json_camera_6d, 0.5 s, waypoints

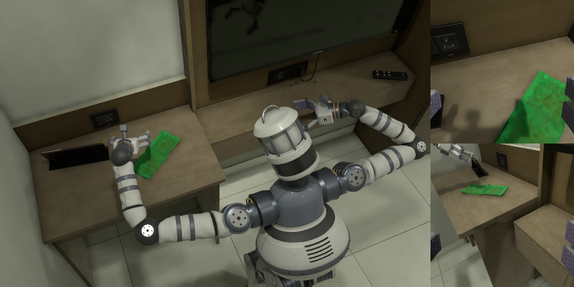R 305 -102 1601, -92 11 37, 18 -72 67, 120. L -329 -24 1621, -4 -30 95, 100 -7 2, 120. Camera 1462, -1 -59 -81
{"right": {"position": [0.305, -0.102, 1.601], "rotation": [-0.339, -0.688, -0.641, 0.179, -0.716, 0.674], "gripper": 0.120}, "left": {"position": [-0.329, -0.024, 1.621], "rotation": [-0.062, -0.950, -0.305, 0.997, -0.070, 0.016], "gripper": 0.120}}

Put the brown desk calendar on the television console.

{"right": {"position": [0.305, -0.102, 1.602], "rotation": [-0.339, -0.688, -0.641, 0.179, -0.716, 0.674], "gripper": 0.120}, "left": {"position": [-0.388, -0.021, 1.621], "rotation": [-0.377, -0.786, -0.490, 0.807, -0.539, 0.243], "gripper": 0.120}}
